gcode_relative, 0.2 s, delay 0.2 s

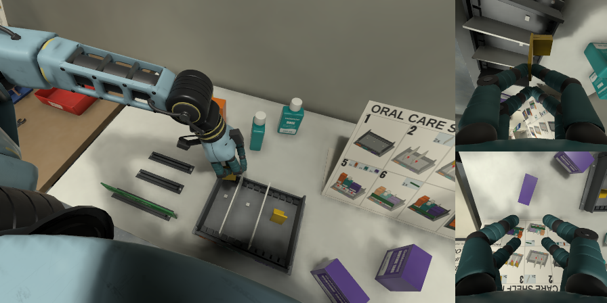R 342 -334 1155, 0 0 -100, 0 100 0, 30, tips 19 -23 131, 19 23 131, -19 23 131, -19 -23 131. L 357 100 1034, 8 -35 -93, 96 28 -2, 0, tips 18 5 130, 19 -8 131, -19 -3 130, -19 6 130. Base. Head 22 57. Camera 118 25 1484, 51 20 -84, 37 -93 0

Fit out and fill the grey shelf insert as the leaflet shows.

T1 G91 G1 X0.0 Y-0.4 Z-0.1 A0.0 B0.0 C0.0 S30.1
T2 G91 G1 X-6.2 Y-11.7 Z-27.6 A0.0 B0.0 C-2.5 S0.0
